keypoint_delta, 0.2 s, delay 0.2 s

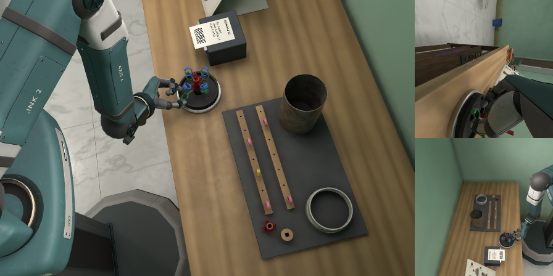R -145 894 468, 74 65 17, -28 7 96, 16, tips 15 25 124, 15 69 125, 6 43 73. Base. Camera 945, -8 93 36, 100 8 0

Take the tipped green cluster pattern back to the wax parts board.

R506506502501500494499501502t500498500i500500500m500500501 B500500500
